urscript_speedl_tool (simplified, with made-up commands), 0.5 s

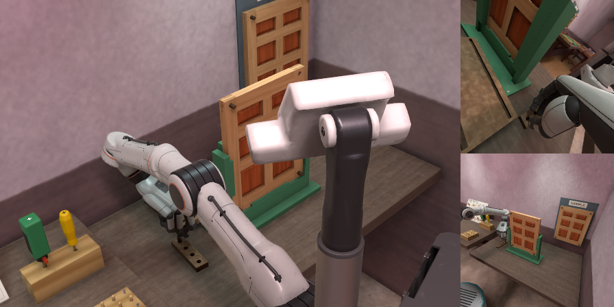R -209 1064 1233, 0 100 1, 91 0 -41, 14, tips 21 49 177, 34 84 178, 9 84 178, -14 57 94, -30 56 84. Base. Camera 1133, -3 55 83, 100 5 0

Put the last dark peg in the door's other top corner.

speedl(in_tool([-0.001, -0.001, 0.038, -0.01, 0.00, 0.02]), a=5)
rq_move(228)
set_thumb([0.000, 0.000, 0.000])
set_index([0.000, 0.000, 0.000])
set_middle([0.000, 0.000, 0.000])
set_ring([0.000, 0.000, 0.000])
set_little([0.000, 0.000, 0.000])
set_base([0.000, 0.000, 0.000])
